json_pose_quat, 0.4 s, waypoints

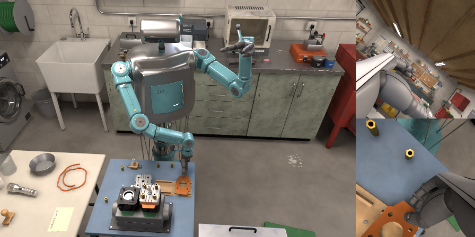R 436 -19 787, 63 -33 -71, -62 33 -71, 18, tips 15 30 124, 21 63 125, 4 63 126. L 512 152 1552, 27 -96 5, -92 -28 -27, 96, tips 15 12 123, 21 -106 124, 4 -106 125. Base. Camera 1383 -418 2015, -73 28 -62, 36 93 0
{"right": {"position": [0.436, -0.019, 0.787], "rotation": [0.201, -0.477, 0.791, -0.327], "gripper": 0.018, "thumb": [0.015, 0.030, 0.124], "index": [0.021, 0.063, 0.125], "middle": [0.004, 0.063, 0.126]}, "left": {"position": [0.512, 0.152, 1.552], "rotation": [0.356, 0.488, -0.485, 0.632], "gripper": 0.096, "thumb": [0.015, 0.012, 0.123], "index": [0.021, -0.106, 0.124], "middle": [0.004, -0.106, 0.125]}, "base": [0.000, 0.000, 0.000]}

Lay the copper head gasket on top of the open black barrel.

{"right": {"position": [0.439, -0.021, 0.784], "rotation": [0.201, -0.478, 0.790, -0.327], "thumb": [0.015, 0.030, 0.125], "middle": [0.004, 0.064, 0.126]}}
